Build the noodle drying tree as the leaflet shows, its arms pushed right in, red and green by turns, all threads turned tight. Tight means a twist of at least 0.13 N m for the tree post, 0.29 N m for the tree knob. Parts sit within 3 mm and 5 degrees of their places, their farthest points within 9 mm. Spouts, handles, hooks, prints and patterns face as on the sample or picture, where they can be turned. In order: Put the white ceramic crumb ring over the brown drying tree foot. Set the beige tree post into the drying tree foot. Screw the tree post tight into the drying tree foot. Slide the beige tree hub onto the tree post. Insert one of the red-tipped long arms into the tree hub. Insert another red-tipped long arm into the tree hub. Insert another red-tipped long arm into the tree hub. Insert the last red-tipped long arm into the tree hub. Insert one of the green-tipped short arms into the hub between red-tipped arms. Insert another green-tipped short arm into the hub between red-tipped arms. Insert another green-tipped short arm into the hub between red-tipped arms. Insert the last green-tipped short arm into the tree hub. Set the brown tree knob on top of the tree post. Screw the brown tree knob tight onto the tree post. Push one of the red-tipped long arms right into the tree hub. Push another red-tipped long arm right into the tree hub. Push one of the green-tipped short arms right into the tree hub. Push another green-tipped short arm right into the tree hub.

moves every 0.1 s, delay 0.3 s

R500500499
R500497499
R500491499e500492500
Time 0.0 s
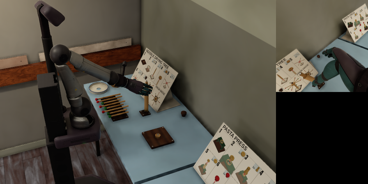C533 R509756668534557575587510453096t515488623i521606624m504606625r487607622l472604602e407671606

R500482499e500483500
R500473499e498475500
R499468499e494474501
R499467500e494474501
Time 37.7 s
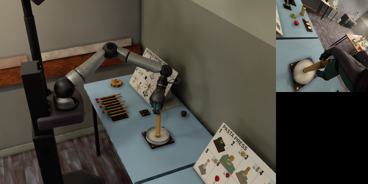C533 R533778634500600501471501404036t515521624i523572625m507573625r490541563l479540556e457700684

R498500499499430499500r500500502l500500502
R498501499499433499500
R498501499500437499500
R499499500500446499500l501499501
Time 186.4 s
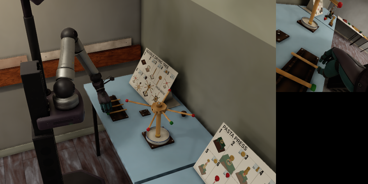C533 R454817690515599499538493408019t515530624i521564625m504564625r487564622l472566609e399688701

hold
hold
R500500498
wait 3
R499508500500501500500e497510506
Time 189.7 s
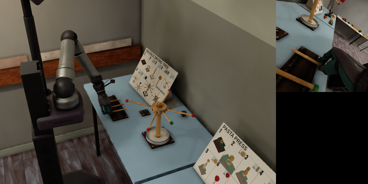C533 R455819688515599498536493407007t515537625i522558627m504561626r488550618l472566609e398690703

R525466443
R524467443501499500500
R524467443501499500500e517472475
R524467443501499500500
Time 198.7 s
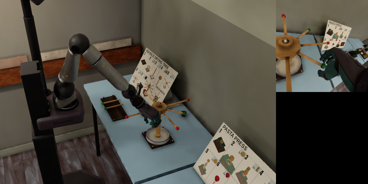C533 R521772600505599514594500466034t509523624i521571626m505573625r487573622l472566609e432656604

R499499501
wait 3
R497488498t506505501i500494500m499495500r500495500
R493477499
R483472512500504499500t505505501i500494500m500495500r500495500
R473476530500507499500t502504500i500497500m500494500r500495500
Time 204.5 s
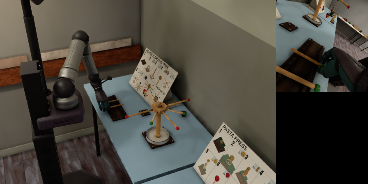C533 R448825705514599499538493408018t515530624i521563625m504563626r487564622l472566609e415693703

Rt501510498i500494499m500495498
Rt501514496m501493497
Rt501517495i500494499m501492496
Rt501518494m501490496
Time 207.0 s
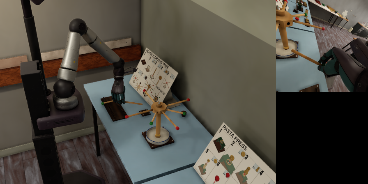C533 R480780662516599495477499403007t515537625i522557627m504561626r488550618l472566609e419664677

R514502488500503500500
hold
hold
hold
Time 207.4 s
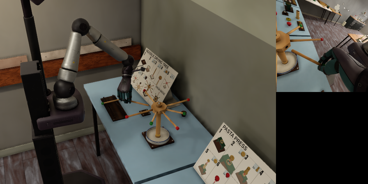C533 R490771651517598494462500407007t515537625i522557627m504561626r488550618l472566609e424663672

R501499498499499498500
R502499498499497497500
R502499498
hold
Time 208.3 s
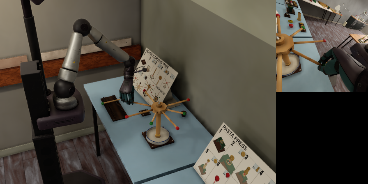C533 R493772649519598493464500407007t515537625i522557627m504561626r488550618l472566609e425664673

R504500497
R506500497
R506499497
R504499497
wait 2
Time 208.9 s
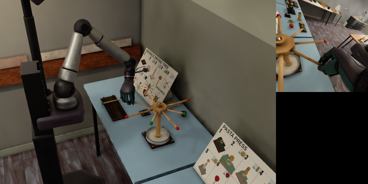C533 R494772649519598493464500407007t515537625i522557627m504561626r488550618l472566609e426664673

hold
R506500496
R511500494
R516500492
R516499492
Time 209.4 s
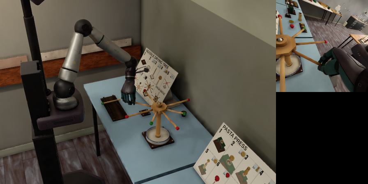C533 R495772648519598493464500407007t515537625i522557627m504561626r488550618l472566609e427665673

R511499494
hold
R502499498t499503498m501498499
R500499499t499505497
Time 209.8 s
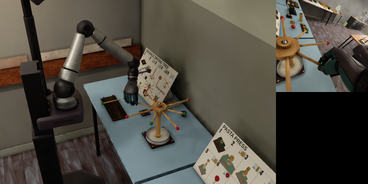C533 R500772647519598493464500407007t515537625i522557627m504561626r488550618l472566609e430666673

R499499499t500507497m502496499
R497499500t501511496
Rt501514495m501494498r500501500
Rt501517495m499493497r500502500
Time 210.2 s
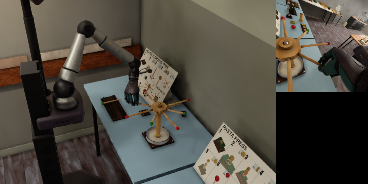C533 R500772646519598493463500407008t513536625i522557626m504561626r488550618l472566609e430666673

hold
hold
Rt498503499m500498499r500499500
R498500499t499504499m500497498r500498501
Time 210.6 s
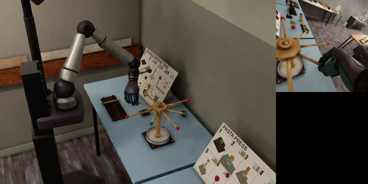C533 R500772646519598493463500407007t514537624i522557627m505561626r488550618l472566609e430666673

Rt499506499m500496498r500497501
R498500499t499510498m500494497
Rt500514496m500493497
Rt500517495i499494498m501493497r499501500
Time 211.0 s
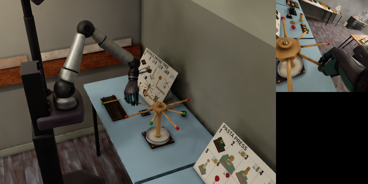C533 R500772646519598493463500407008t514536625i522557626m504561626r488550618l472566609e430666673

hold
hold
R497500492500494500500t498505498m500498500r501501499
R495499483500487500500t498506497m499497500
R493499475500481500500t498505496m499496499
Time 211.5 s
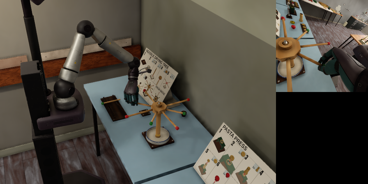C533 R500772646519598493464500407007t514537625i521557626m504561625r488549619l472566609e429666673

R494499472500478500500t498507496m499494498r500501500
R495499471500477500500t499511495m500494497
R497500471500477500500t500515495m501494497r499502501
R499499470500478500500
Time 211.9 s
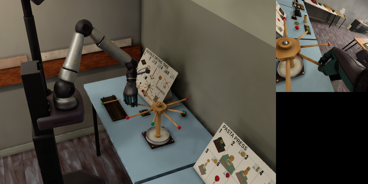C533 R498772642520598495475500403008t514536625i521557626m503561626r488550618l472566609e427663671

R501500470500478500500
R503499470500477500500m501500500r500500501
R504500471500477500500m501499499r501500501
R506499471500477500500
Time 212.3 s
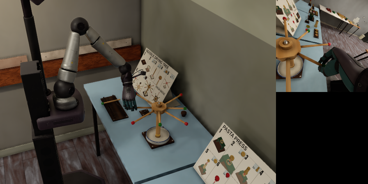C533 R497772633520598500501500400007t514537624i521556626m503560626r488550618l472566609e423658665

R507500472500477500500i499492498m501496498r501499500
R509499473500477499500t499512496m500493498r501498499
R511499474500477499500i499491497m500491497r500497498
R513499475500478499500
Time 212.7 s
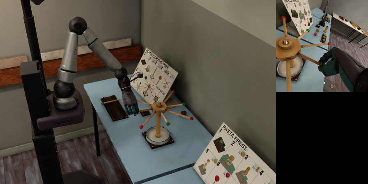C533 R499772624519598506528500404007t514538624i521558627m504562626r488551619l472566609e422656659

R515500475500478500500
R517500476500478500500
R518499477500477500500
R520499479500477499500
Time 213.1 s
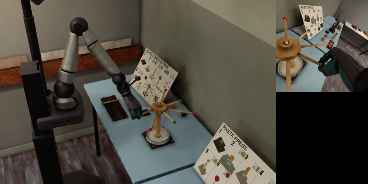C533 R503772615517598511553500415007t514537624i521557626m504560626r489549618l472566609e425655654

R521499480500477499500e515498456
R522499481500477499500e515500455
R523498483500478500500
R522498484500479500500
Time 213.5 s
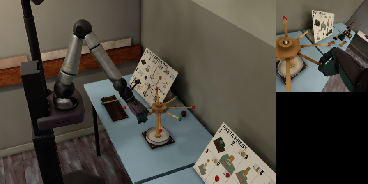C533 R509773608513598515574500432006t514537624i521556626m504560626r488549618l472566609e431654642

R519498487500482500500
R512499491500487500500
hold
hold
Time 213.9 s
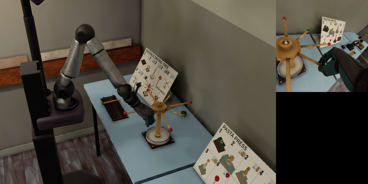C533 R517772602509598518589500454007t514537624i521556626m504560626r488549618l472566609e436654628

Rm500500499r500501501
Rm499499499r499503501
Rr499504501
Rm499496498
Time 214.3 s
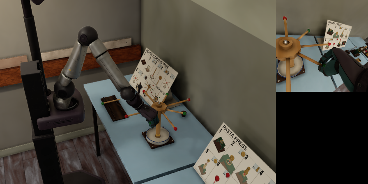C533 R520772600507598519594500465007t514537624i521557626m504560626r488549618l472566609e439656626

Ri499491497m500494498
Rt496488500i500506500m500506499r500507501
Rt497488499i499506500m501506499r501506499
Rt498489499m502506499r502506499
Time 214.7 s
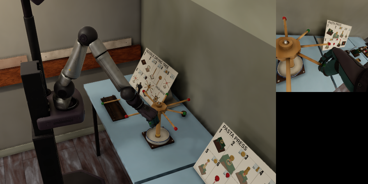C533 R520772600507598519593500464007t514538624i521557627m503561626r488552619l472566609e439656626

Rt498486499i500507500m501508500r501507500
Rt499494500i501506500m500506501r499510503
Rt499498501i501506500r499511503
Ri501505500r499510502
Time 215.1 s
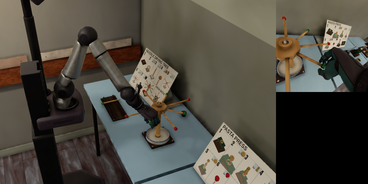C533 R520772600507598519593500464024t511527623i520563627m504567624r489559618l472566609e439656626

Ri500503499
hold
hold
hold
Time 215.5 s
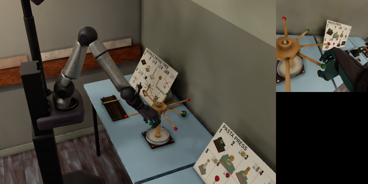C533 R520772600507598519593500464034t510523624i521570626m504572625r488572621l472566609e439656626

hold
Re503502508
Re506504518
R499500500e510506526
Re511508529
Re512509531
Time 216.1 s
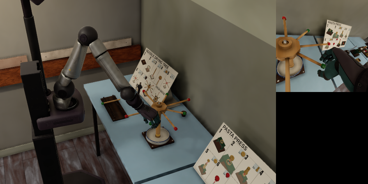C533 R520772600507598519593500464034t510523624i521571625m504572625r488573621l472566609e440656628

Re512511533
Re513514534
Re514516536
Re515519537
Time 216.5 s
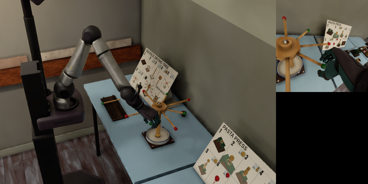C533 R520772600507598519593500464034t510523624i521571625m504572625r488573621l472566609e443658635

Re516523538
R499497499t505506501i500495500m500495500r500496500e514523536
R497487496e503511524
R493477498500501499500t504506500i500495500m500495500r500496500
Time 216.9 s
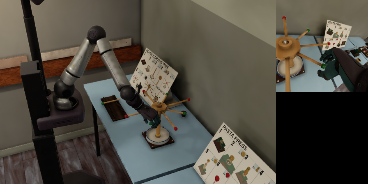C533 R520772600507598519593500464034t510523624i521571625m504572625r488573621l472566609e448663647

R482473514501504496500i500496500m500495500r500496500
R471476533502507494500t501505499m500499500r500495500e444473516
R463483550503509492500t501511497i500495498m500498499e432474522
R460490556503510492500t501503499i500497499m500499499e428479522
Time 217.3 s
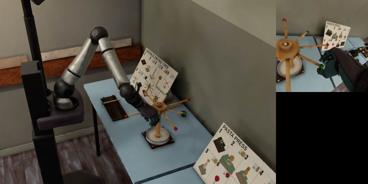C533 R519768600508598519593499464023t515529625i521566625m504567625r488569621l472566609e449668656

R460497558503510492500t500497501i500501500m500498500
R459503558503510493500i500502501e431492521
R459508558503510494500e435506533
R459512558503511495500e435519544
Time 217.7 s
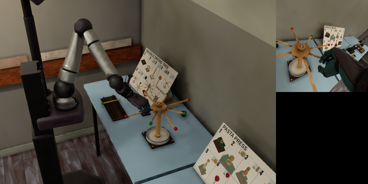C533 R506762618521596520588491453014t516534623i521562625m504565625r488564621l472566609e422658664

R461516557503511496500e434529549
R463518557503510496500e432533541
R464521555503510497500e434532529
R465524554503510498500
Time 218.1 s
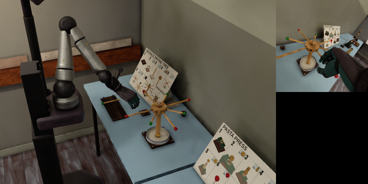C533 R495764636529594520581487443018t515530625i521563625m504564625r488564621l472566609e406660673

R465527553502510500500
R466529553502510501500
R466531553501510502500e470514501
R467533552501510503500e481512502
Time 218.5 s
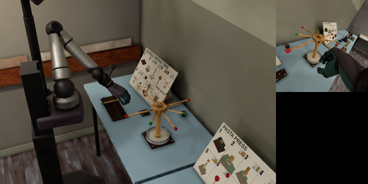C533 R483772655535592519573486433018t515530625i521563625m504564625r488564621l472566609e383671686

R468533552500510504500
R468534552500510505500
R468534552499510507500
R468535551499510507500
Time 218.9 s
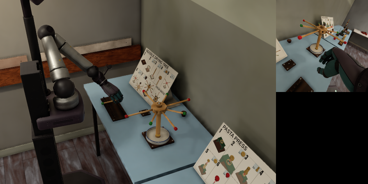C533 R471783673535592515564488424018t515530625i521563625m504564625r488564621l472566609e370678687

R469534551498510508500
R469534551498510508500
R469533552497510509500
R469532552497511509500
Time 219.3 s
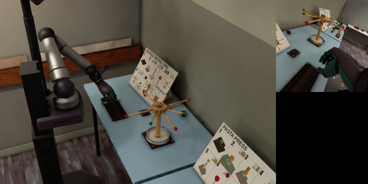C533 R460794691531595510555491417018t515530625i521563625m504564625r488564621l472566609e369683691

R469531552497511509500
R471530548497510509500
R479530535497507507500
R488528520
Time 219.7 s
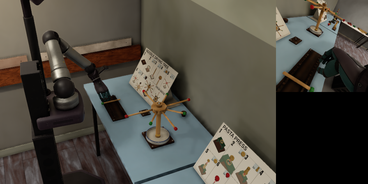C533 R449806708523597503544492411018t515530625i521563625m504564625r488564621l472566609e372691698

R496519508
R499509502501500501500
hold
hold
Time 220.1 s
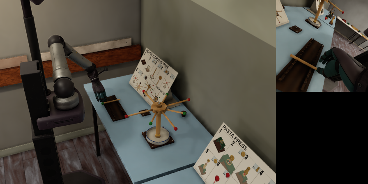C533 R442817720516599498538492408018t515530625i521563625m504564625r488564621l472566609e377703706

hold
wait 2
R501499499
hold
hold
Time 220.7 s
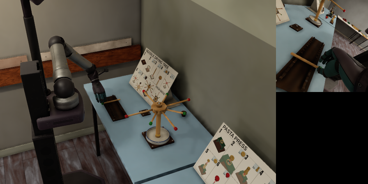C533 R442817720515599499538493408018t515530625i521563625m504564625r488564621l472566609e378703706

hold
R500500499
R500508499
R499515500
R499520500
R499518499
R500512498
R500505499
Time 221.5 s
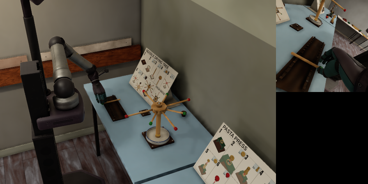C533 R442820720515599499538493408018t515530625i521563625m504564625r488564621l472566609e378705706

hold
hold
hold
Rt501509500i500494500m500496500r500492499
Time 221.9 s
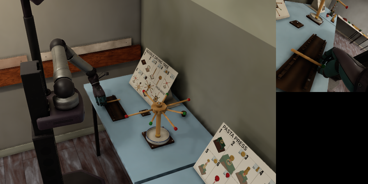C533 R442825720515599499538493408018t515530625i521563625m504564625r488564621l472566609e378708708

hold
Rr500492499
Rt500506499i500494499m500497499r500492498
Rt500509498m500495499
Rt500512496i501494499m501493498r501495498
Rt500515495m501492498
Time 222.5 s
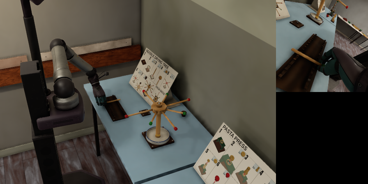C533 R442825720515599499538493408009t516536625i521558625m504562626r488556620l472566609e378708708

Rt499515495m501490497
Rt499516494i499494499m500490495
hold
hold
